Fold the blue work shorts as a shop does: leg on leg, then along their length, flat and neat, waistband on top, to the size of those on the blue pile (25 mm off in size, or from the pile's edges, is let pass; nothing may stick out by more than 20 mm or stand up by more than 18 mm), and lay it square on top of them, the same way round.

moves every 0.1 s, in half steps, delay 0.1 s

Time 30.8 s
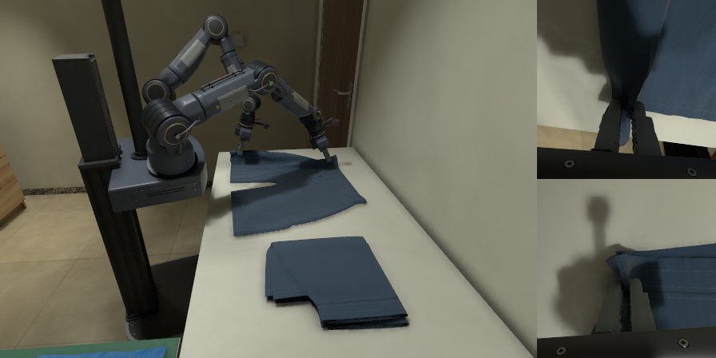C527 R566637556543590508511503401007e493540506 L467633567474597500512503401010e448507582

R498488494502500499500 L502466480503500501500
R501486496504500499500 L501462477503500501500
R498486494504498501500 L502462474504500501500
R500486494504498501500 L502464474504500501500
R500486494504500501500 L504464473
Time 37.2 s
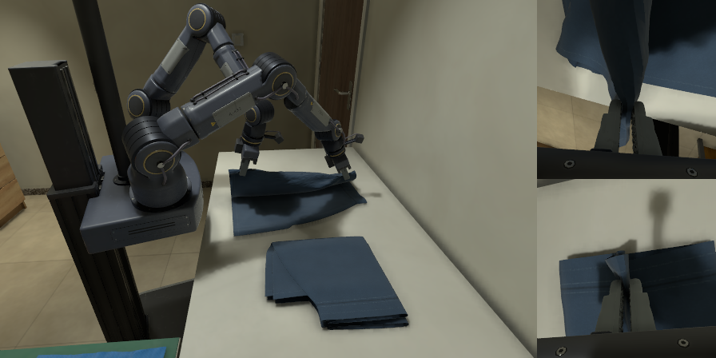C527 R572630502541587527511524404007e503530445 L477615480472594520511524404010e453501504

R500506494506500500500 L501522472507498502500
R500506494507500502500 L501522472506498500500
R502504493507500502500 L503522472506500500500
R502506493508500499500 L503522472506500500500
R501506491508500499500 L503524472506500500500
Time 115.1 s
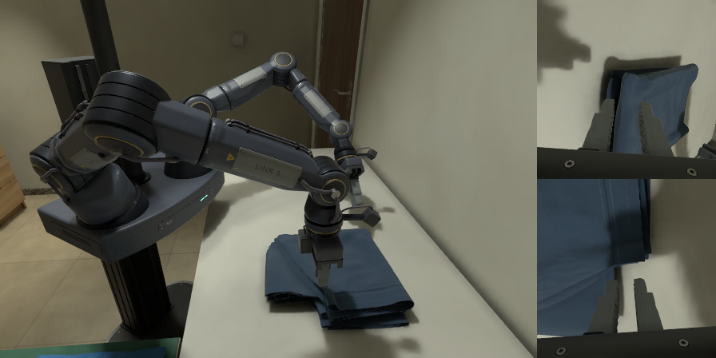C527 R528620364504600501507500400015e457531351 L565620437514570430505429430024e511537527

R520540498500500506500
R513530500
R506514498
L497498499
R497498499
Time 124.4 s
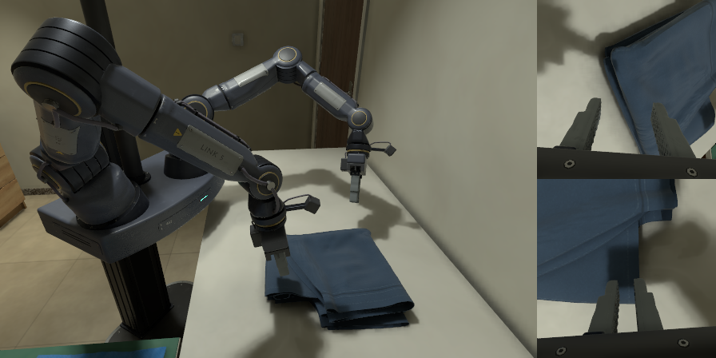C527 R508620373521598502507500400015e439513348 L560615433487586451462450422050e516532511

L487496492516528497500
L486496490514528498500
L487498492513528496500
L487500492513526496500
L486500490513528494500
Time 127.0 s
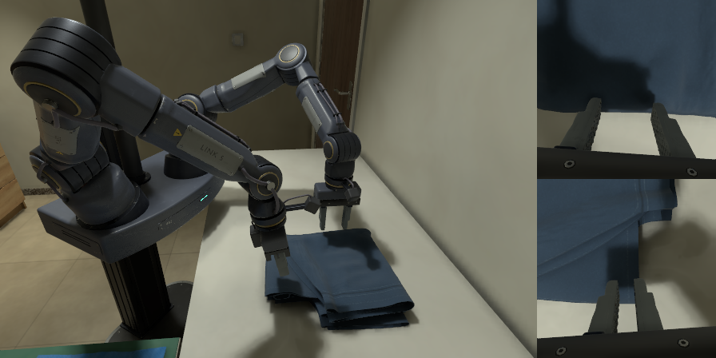C527 R508620373521598502507500400015e439512348 L544626418500600500400500493050e518528481

L498504501
L498508501
L498510501
L498510501
L498510501
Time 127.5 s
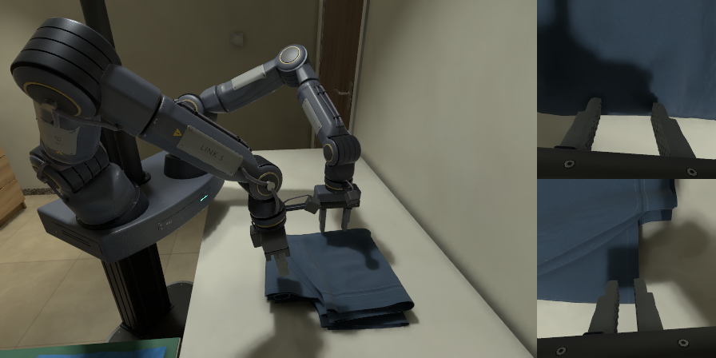C527 R508620373521598502507500400015e439512348 L543628418500600500400500493050e519529481

L498510501
L500510500
L500510500
L498510501e505514503
L499510503
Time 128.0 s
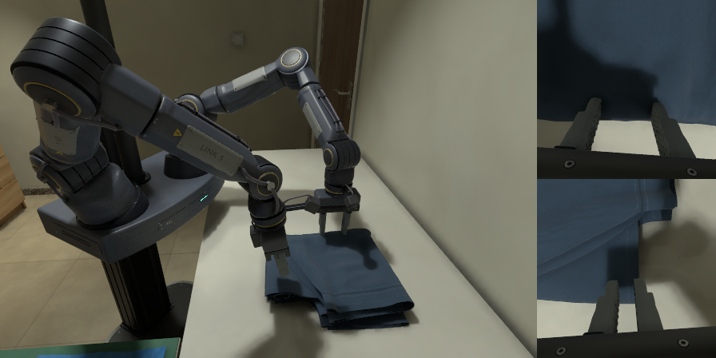C527 R508620373521598502507500400015e439512348 L544631418500600500400500493050e519530480

L499510503
L498510501
L497510499
L498510501
L498508501
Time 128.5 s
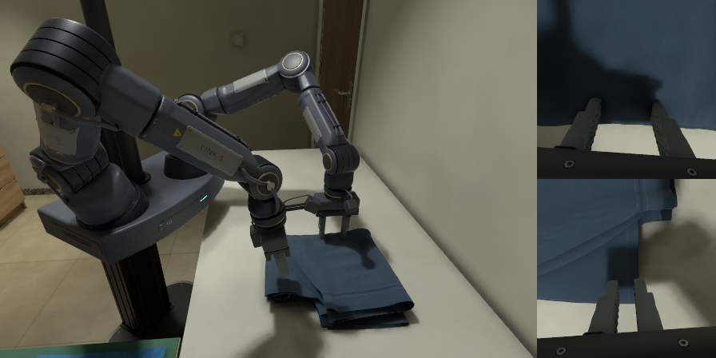C527 R508620373521598502507500400015e439513348 L544634418500600500400500493050e520533480

hold
L498502501
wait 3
L498504501
L498506501
hold
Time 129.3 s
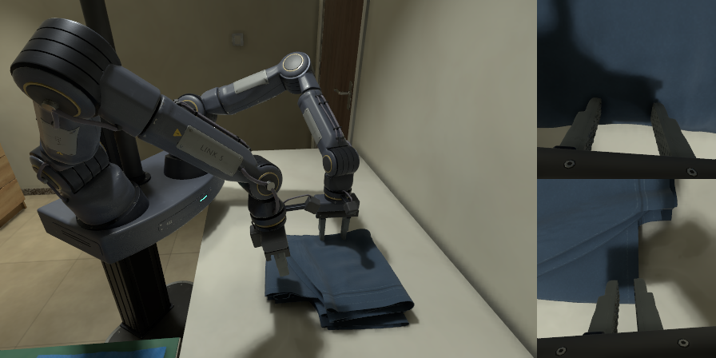C527 R508620373521598502507500400015e439513348 L544635418500600500400500493050e521534480

L498502501
L498504501
L498506501
hold
L498504501
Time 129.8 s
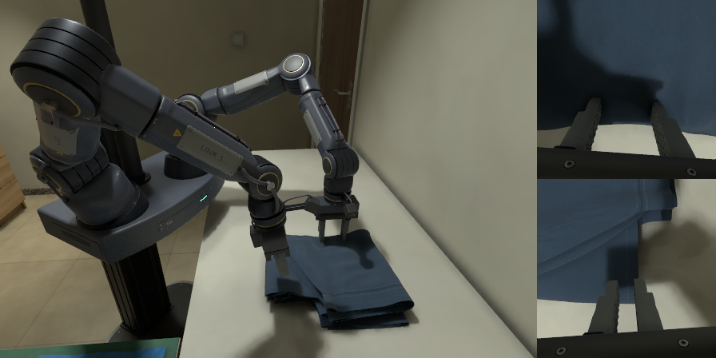C527 R508620373521598502507500400015e439513348 L544637418500600500400500493050e521534479

L498504501
L498504501
L498504501
L498506501
hold
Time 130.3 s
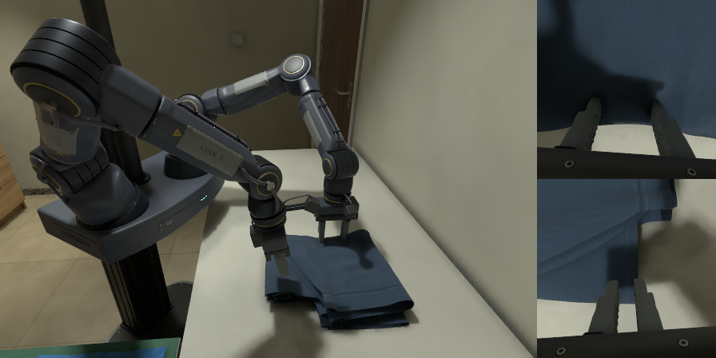C527 R508620373521598502507500400015e439513348 L544637418500600500400500493050e521535479

L499504503
L499506503
hold
hold
L498490501500500500540
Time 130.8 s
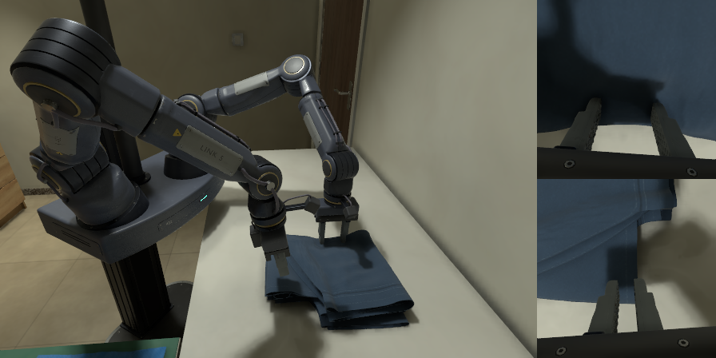C527 R508620373521598502507500400015e439513348 L544638418500600500400500493050e521535479

L496478501500500500540
L496464501499502498540
L497454503499502498540
L497448503500500500540
L495450504498500501533
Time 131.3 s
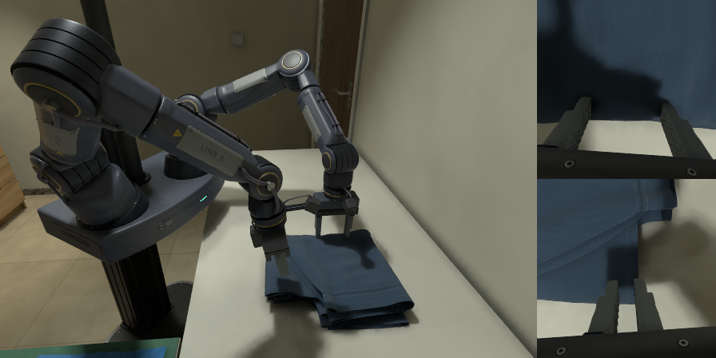C527 R508620373521598502507500400015e439513348 L544630419501600500400501493084e519529481

L494456506496500499500
L492458513493500498500
L491460518491500499500
L490460522491500499500
L488464527492500501500
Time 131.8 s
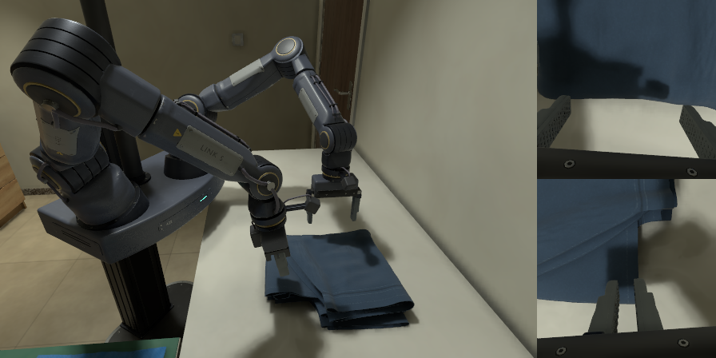C527 R508620373521598502507500400015e439513348 L542620421501600495400501493110e516523487

L487464532492500501500
L485466539491500499500e480478555
L485468543491500499500e475478559
L484470547492500501500
L481472550492500501500
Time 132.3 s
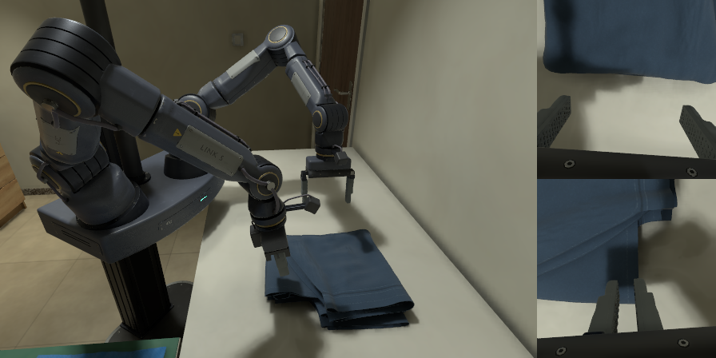C527 R508620373521598502507500400015e439513348 L539611431502599486400501493110e508515503

L479474557491500499500
L480478561491500499500
L478480562492500501500
L479486559492500501500
L481490550494500500500
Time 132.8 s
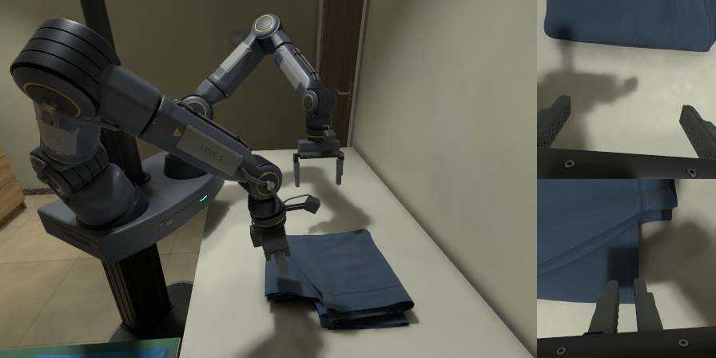C527 R508620373521598502507500400015e439513348 L534605446502598479400500493110e497507517

L487492538496500499500
L492496521
L496498508
hold
L497498499
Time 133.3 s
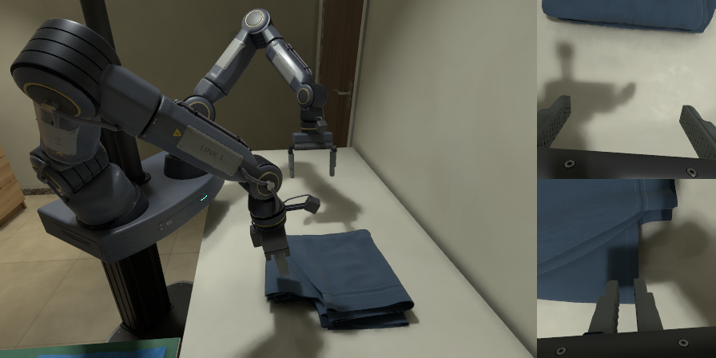C527 R508620373521598502507500400015e439513348 L532604453502597476400501493110e492505521

R496498499499500498540
R489500497499500496540
R480502496500500494540
R468504494501500489540
R459504490501500485540
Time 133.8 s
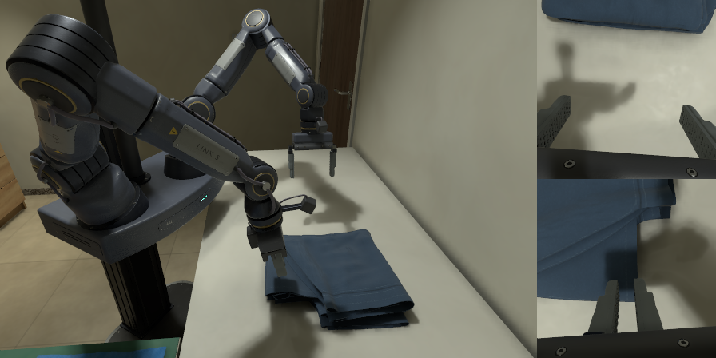C527 R505620372524597501507500400017e436510348 L532604452502597476400500493110e492505521

R452504488501500483540
R450504489501500483540
R450506489501500483540
R450506489501500483540e485466530
R455504492502500487540e483482512
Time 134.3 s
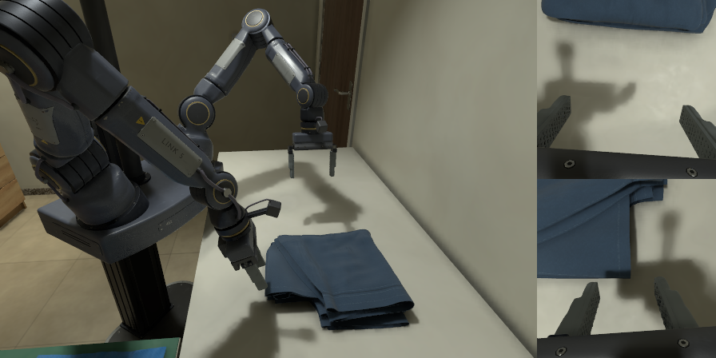C527 R493622369538592502507499400056e430502353 L532604452502597476400500493110e493505521

R461504496503500491540e476502478
R467504496501500491533e464520449
R467504494501500489500
R461504490501500485500
R454504488501500483500
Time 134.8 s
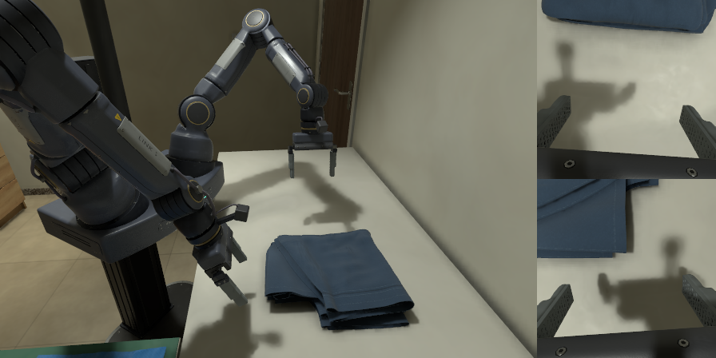C527 R484623368547588503507500400110e418507340 L532604452502597476400500493110e493505521

R454504488501500483500
R459502490501500485500e424552441
R468502494502500487500e434548454
R479500494501500491500e453534471
R489500499
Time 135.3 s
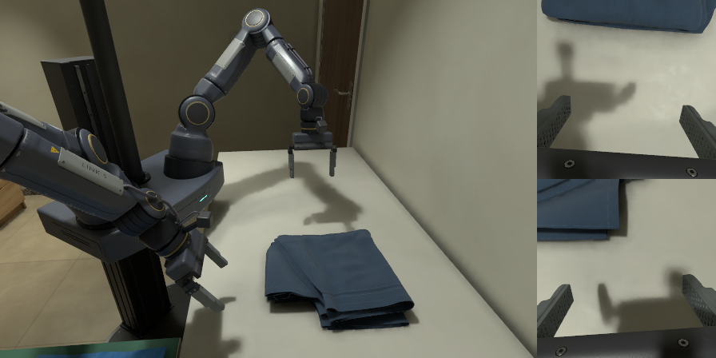C527 R475624365558582504507500400110e403517328 L532604452502597476400500493110e493505521

hold
hold
R498500501
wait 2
R498500494500496500500
R498498488499490498500
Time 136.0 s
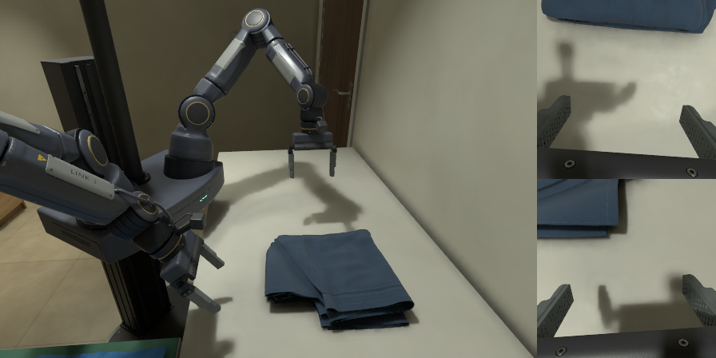C527 R473624365559581504507500400110e399519327 L532604452502597476400500493110e493505521

R499498477499484498500e473496502
R501498470501480497500e472494503
R502498468501476497500e481488506
R502500468501474497500e495482510
R504500467501472497500e509480514
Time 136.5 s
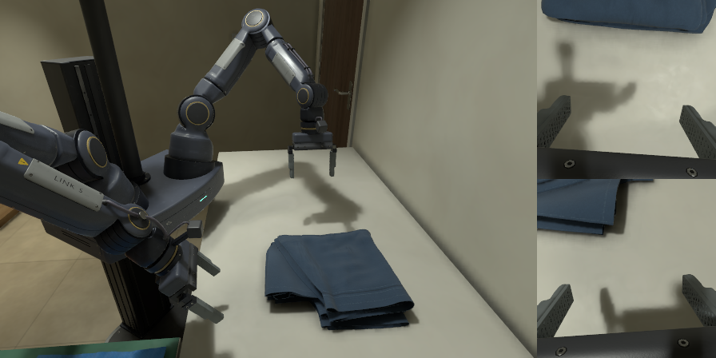C527 R474624359559580513522500402110e395517327 L532604452502597476400500493110e493505521

R506498468501472497500
R510496472501474496500
R508498474499474498500e536484513
R508500474499474498500e542486514
R512498477501474497500e544490513
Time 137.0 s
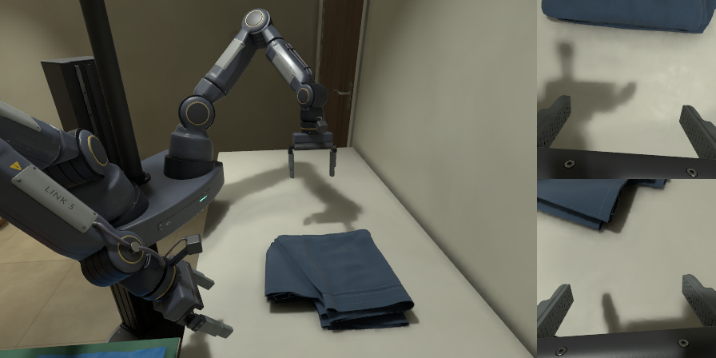C527 R476624351555578529547500412110e402512332 L532604452502597476400501493110e493505521

R511500482501474497500e540500508
R511498484501474497500e540502506
R511498488501474497500e542504507
R512500492501474497500e542506507
R513502496502474499500e546510506
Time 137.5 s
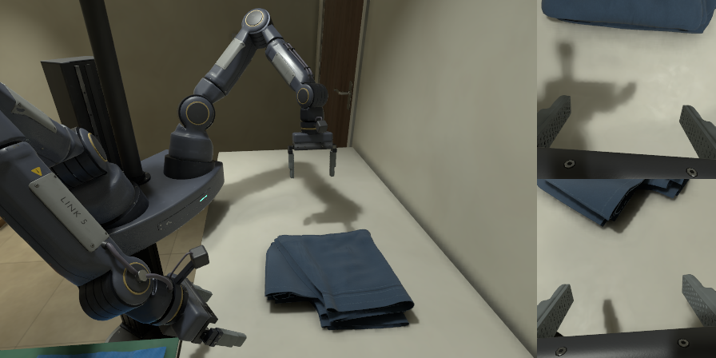C527 R479624346548577542566500425110e412512333 L532604452502597476400500493110e493505520

R515502495502474499500e546512506
R518502496502474499500e548516505
R520504498501474497500e551520507
R524506496503474497500e555524507
R527510498504474499500e557528507
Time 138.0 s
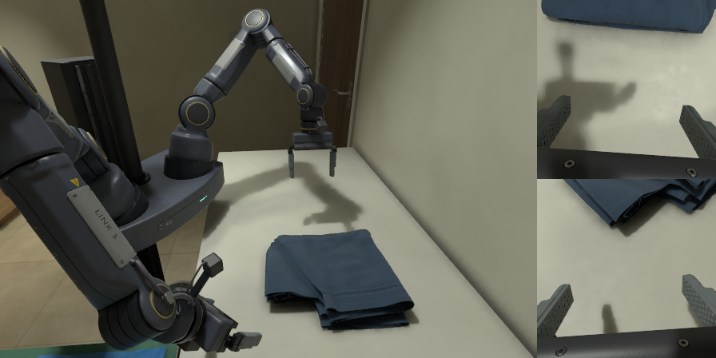C527 R484625345538575554582500443110e425516335 L532604452502597476400500493110e493505521

R530512496502474499500e559532508
R531514498502474499500e561536512
R533514498504474499500e561542514
R535514499503474497500e562546516
R537516498503474497500e560550516
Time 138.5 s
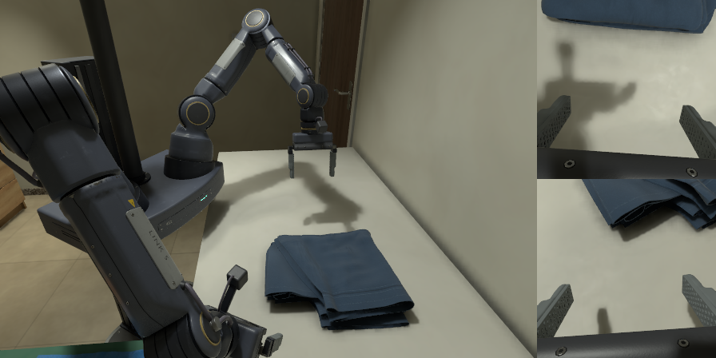C527 R491628344525573563592501461110e437524337 L532604452502597476400500493110e493505521

R539516498502474499500e559554519
R540516500502476499500e557558519
R538516500501478497500e552560519
R529514499503482497500e541556516
R523510499501486497500e530544513
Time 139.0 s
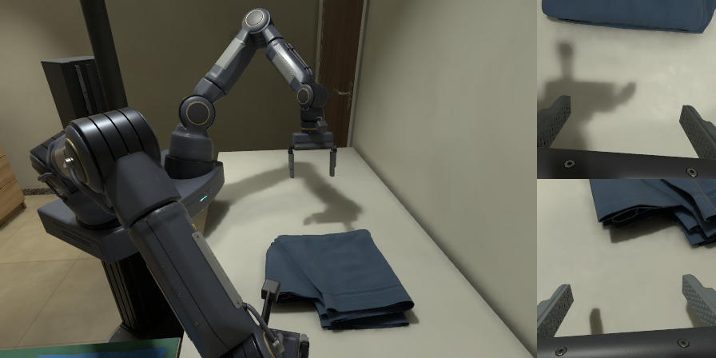C527 R502633343510571569599500485110e453540342 L532604452502597476400500493110e493505521

R513504500500492500500
hold
hold
hold
R498492507497500499460
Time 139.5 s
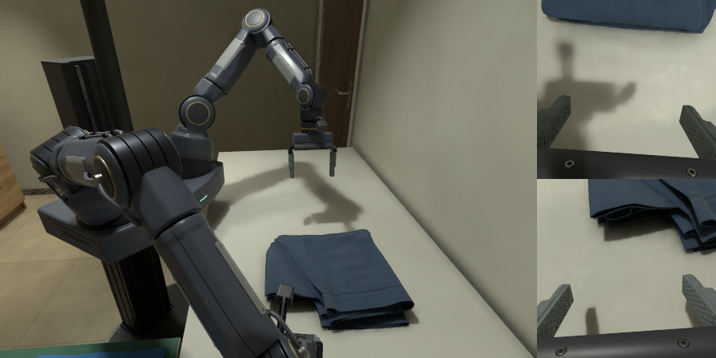C527 R505634343507571570600500490110e455543343 L532604452502597476400500493110e492505521

R497486516494498500460
R498476526489498499460e509454535
R497472535485498501460e514444550
R499470540484498501460
R499474540482498502460
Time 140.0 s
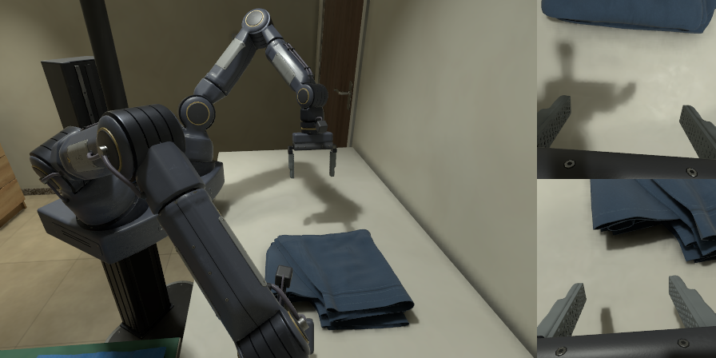C527 R505630348506576565600499491076e457534350 L532604452502597476400500493110e492505521

R499480540482498502460
R499486542482496502465
R499494542482496502500
R500498544479496501500
R500502544477498499500e512468568
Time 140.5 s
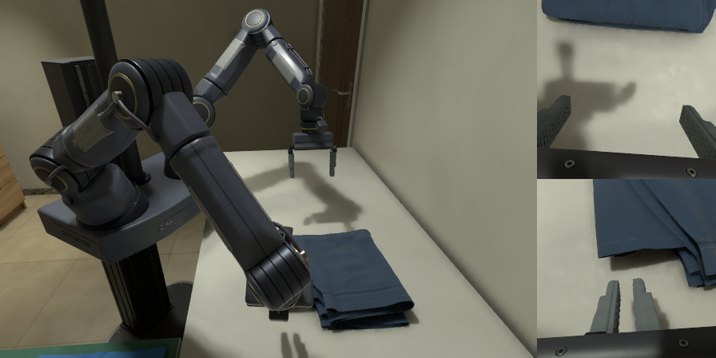C527 R505626358504585552600500494012e458521362 L532604452502597476400500493110e492505521

R500502544477498499500e515474579
R502504546477496501500
R502504546477496501500
R502504544477496501500
R501506542479498501500
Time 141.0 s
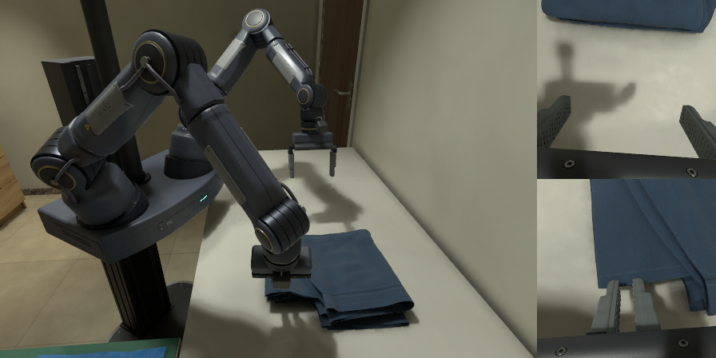C527 R506627370502594534600499496012e461514381 L532604452502597476400500493110e493505521

R501506535484498501500
R500506525487498500500
R500502513e506504530
hold
hold
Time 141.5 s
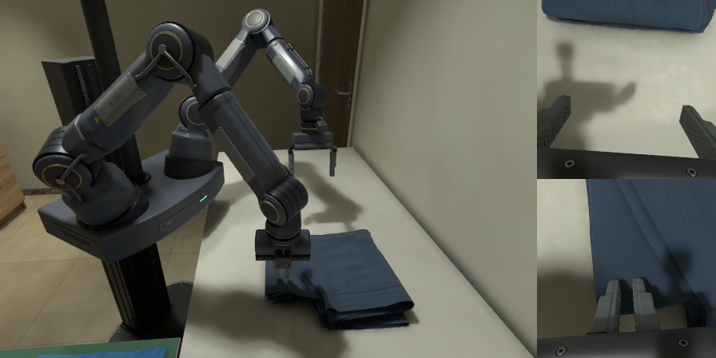C527 R507628378501598521600500498012e462513394 L532604452502597476400500493110e493505521

hold
R498500501
R498504501
R498508501
R497510499
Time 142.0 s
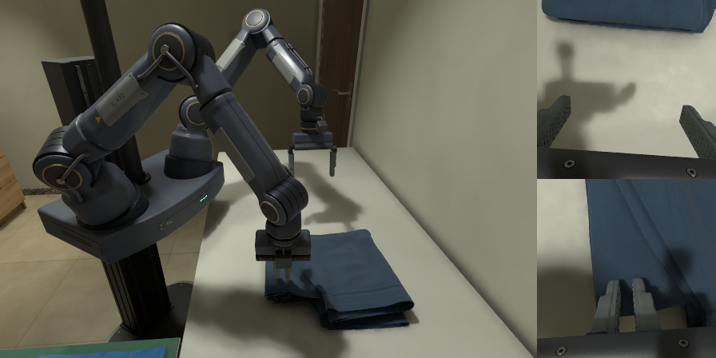C527 R507629378501598521600500498012e462514394 L532604452502597476400500493110e493505521

R496512499
R496512499
R496512499
R497510499
R497510499
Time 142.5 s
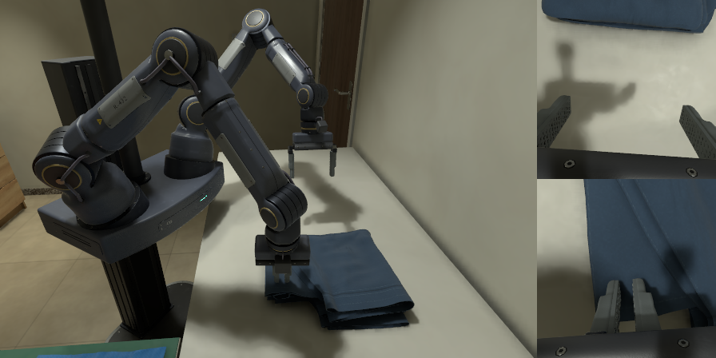C527 R507632378501598521600500498012e463515394 L532604452502597476400500493110e493505521

R497510499
R497510499499500503500
R497510499
R498510501
R497510499
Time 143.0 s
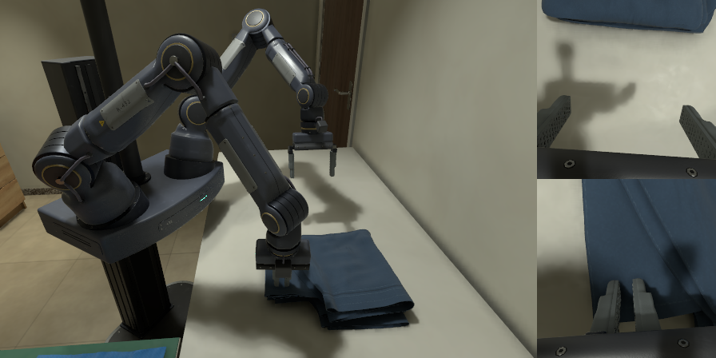C527 R507635378499598521600501498012e465517394 L532604452502597476400500493110e493505521

R497506499
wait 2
R498500501
R498502501
R498506501
R498506501
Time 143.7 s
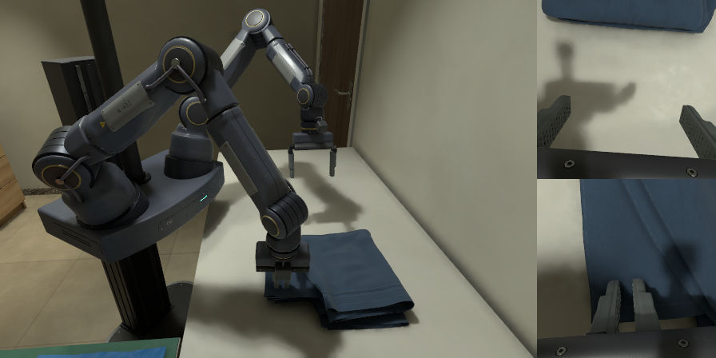C527 R507636378500598521600501498012e465518394 L532604452502597476400500493110e493505521

R496506501
R496506501
R498506501
hold
R498502501
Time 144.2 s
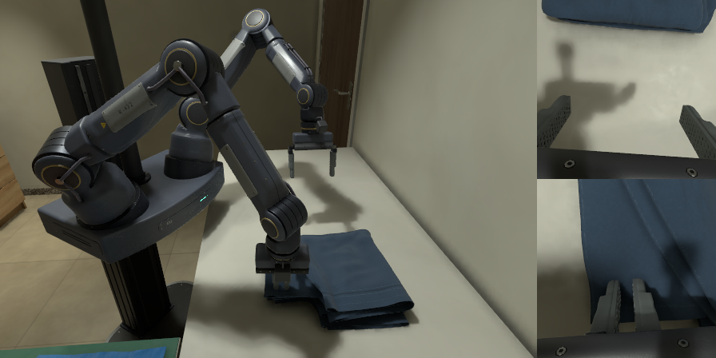C527 R507638378500598521600501498012e466519394 L532604452502597476400500493110e493505521

R496504499
hold
R498504501
R498502501
R498502501
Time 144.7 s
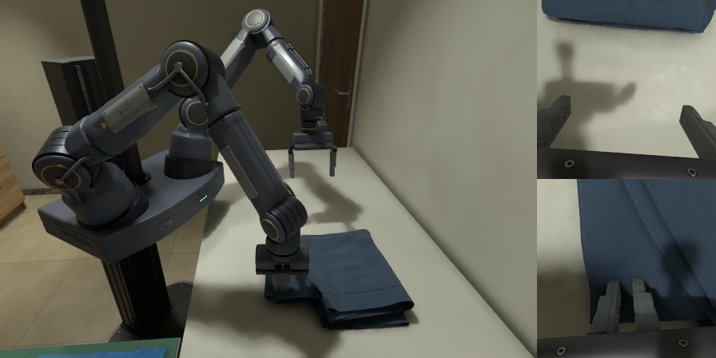C527 R507639378500598521600501498012e466520393 L532604452502597476400500493110e493505521

R498502501
hold
R497502499
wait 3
R497488499500500500540
R497476499499500498540
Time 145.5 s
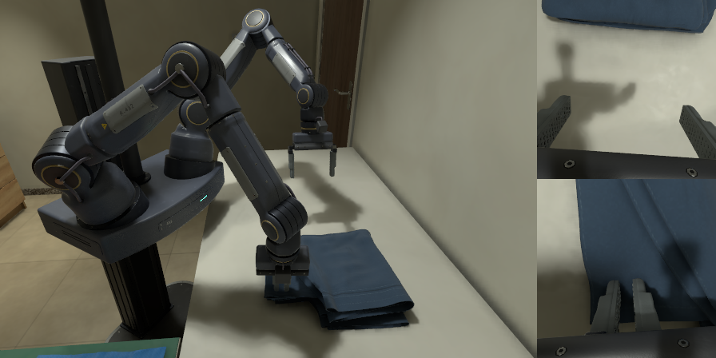C527 R507639378500598521600501498012e466520393 L532604452502597476400500493110e493505521

R497460497501500497540
R498450492502500499540
R496446489500500500540
R496450487500500500540
R495454485502504499540
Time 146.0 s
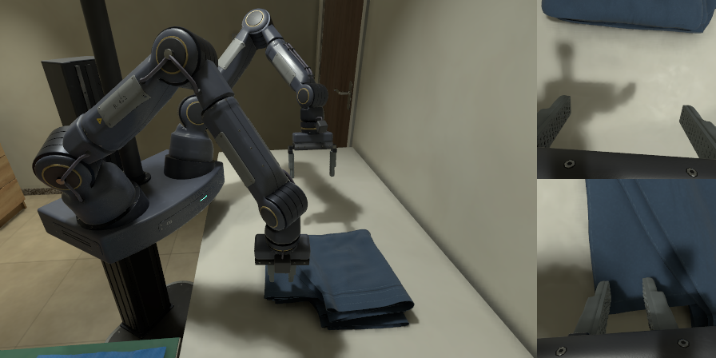C527 R506628377501598521600500498046e461513394 L532604452502597476400500493110e493505521

R496456482506506498540
R495458478506508498540
R494458475506508498540
R491460473506508500528
R491462467506508500500
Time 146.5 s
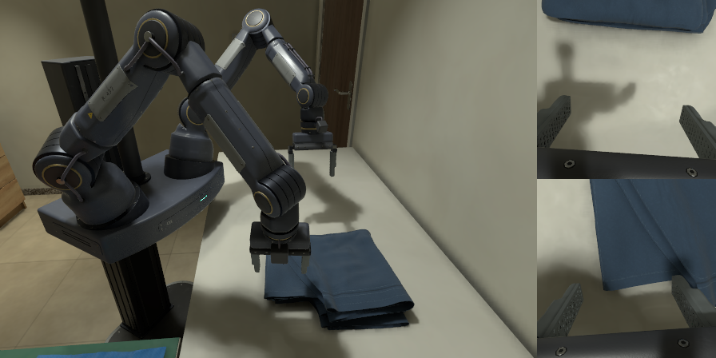C527 R506618372503597524600499493097e457508392 L532604452502597476400500493110e493505521

R491462461506510500500
R489464459506510498500
R488464458506508498500
R486466452506508500500
R489470447506508500500
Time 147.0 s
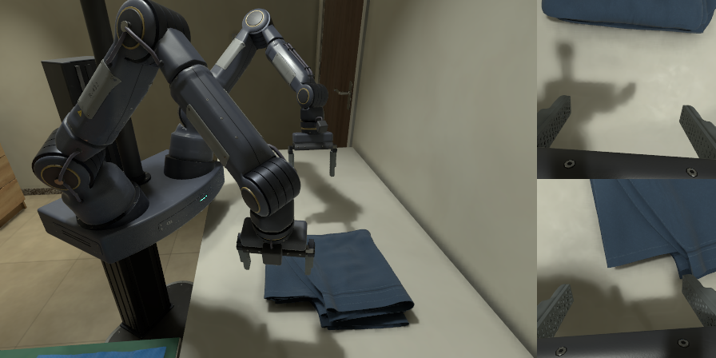C527 R504609363506595529599499485110e453504385 L532604452502597476400500493110e493505521

R488472445506508498500
R485472442506508498500
R485474440506508498500e488502458
R484480438504508501500e492508456
R485482440504508501500
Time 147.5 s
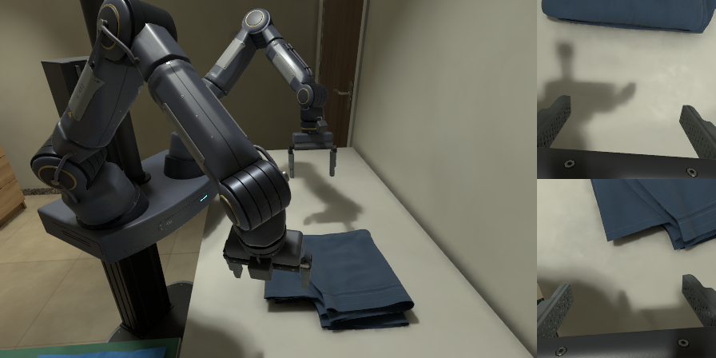C527 R500601347509594534597499477110e449504374 L532604452502597476400500493110e493505521

R488488449504508499500
R489492461
R494496481502502499500
hold
R498498501
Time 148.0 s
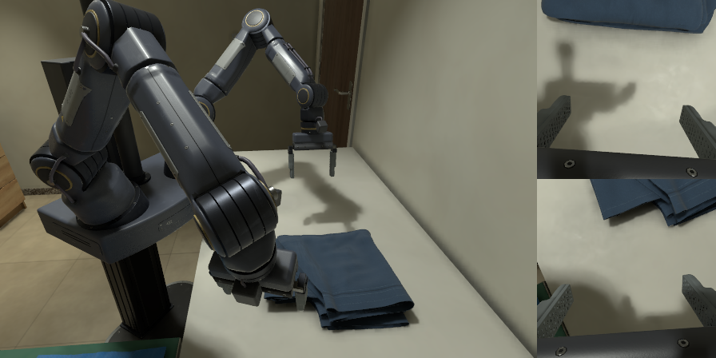C527 R498599337511593536596500473110e449506369 L532604452502597476400500493110e493505521

hold
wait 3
R499500503
hold
hold
hold
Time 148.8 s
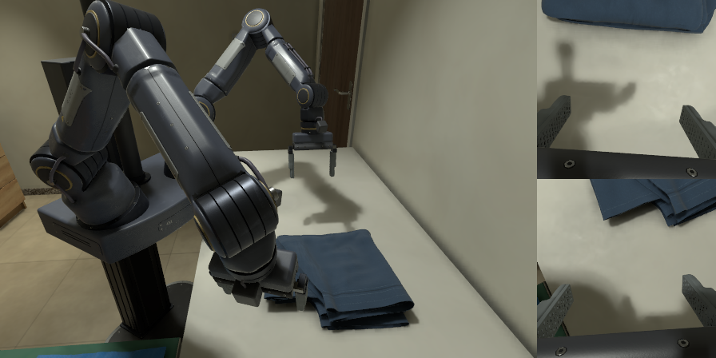C527 R498599337511593536596500473110e449506369 L532604452502597476400500493110e493505521

hold
hold
hold
hold
hold
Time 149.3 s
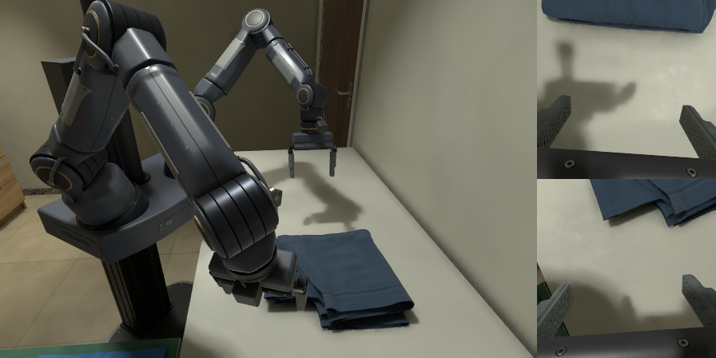C527 R498599337511593536596500473110e449506369 L532604452502597476400500493110e493505521

hold
hold
hold
hold
hold
